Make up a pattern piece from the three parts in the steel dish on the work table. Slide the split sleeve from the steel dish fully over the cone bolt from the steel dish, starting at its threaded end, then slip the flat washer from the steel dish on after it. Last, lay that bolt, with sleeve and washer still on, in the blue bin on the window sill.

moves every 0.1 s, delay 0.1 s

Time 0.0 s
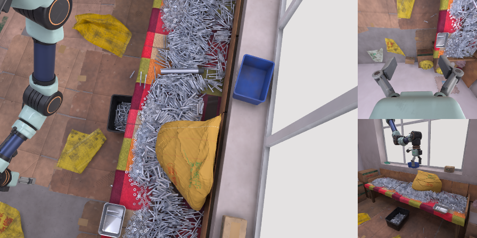C577 R349809261500600500598500482096e388754327

hold
B505499500
B518498500
B533497500
B540496500
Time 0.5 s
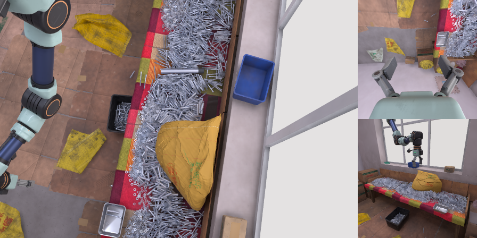C577 R347809257500600500598500482096e387754324

B537496500
B521498500
hold
hold
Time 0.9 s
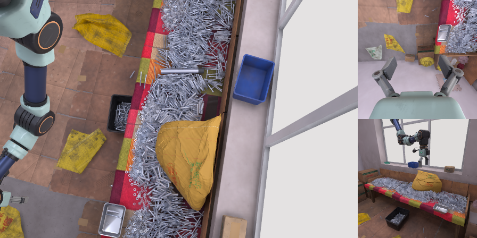C577 R344809244500600500598500482096e383754310

hold
hold
hold
hold
R510498492500492500460
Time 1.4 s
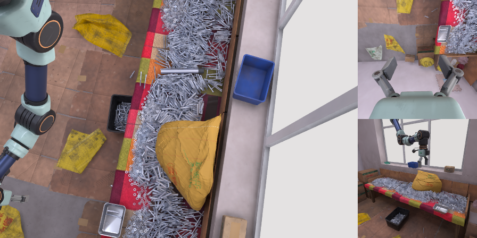C577 R344809245500600500598500482096e383754311

R520496484500485500460
R525494481500482500460
R525494482500482500460
R525495483500482500460
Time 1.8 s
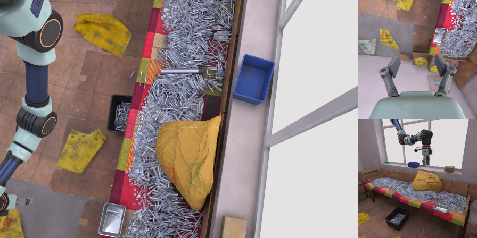C577 R351807239500600500600500501075e385753308

R526495483500481500460
R527495484500482499467
R527495484500482499500
R528495485500482500500
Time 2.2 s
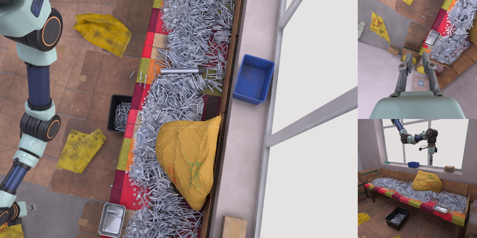C577 R362805232500600500596500528018e389751303

R528495486500482500500
R528494487500482500500
R528494488499482499500
R529495489499482499500
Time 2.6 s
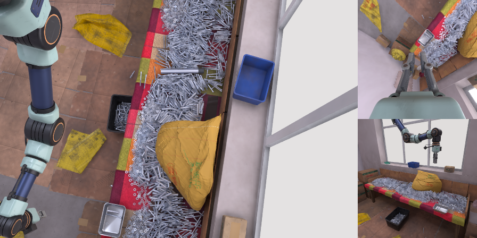C577 R375803226499600501585500553014e394750299

R529495489500482500500
R531494489500482500500
R530494491500483500500
R531494492500482500500
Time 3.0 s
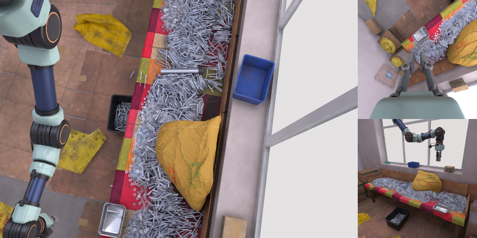C577 R388800221500600500567500574014e400748296

R531495492500482499500
R531495493500482499500
R532494493500481500500
R532494495500482500500
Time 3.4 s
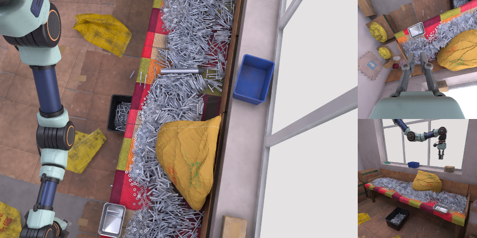C577 R401798218500600500544500590014e406746294

R531495496500483499500
R518497498500490499500
R505498499
hold
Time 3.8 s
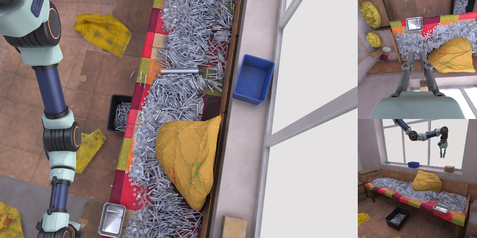C577 R413796216500600500522500598014e411745292

R500500500500500500500
hold
R500502500
R500505500e500505500
R500508500e500509500
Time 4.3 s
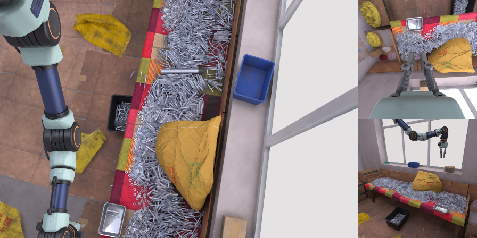C577 R413796216500600500522500598014e411745292

R500511500e500512500
R500513500e500515500
R500517500e500518500
R500521500e500521500
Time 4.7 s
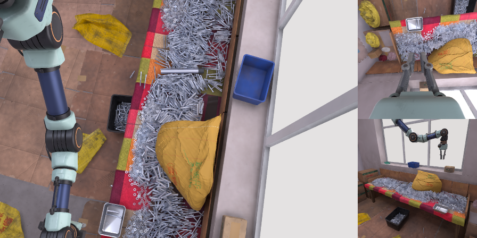C577 R413801216500600500522500598014e411750292

R500523500e500522500
R500525500e500522501
R500527500e500522501
R500524500e500521501
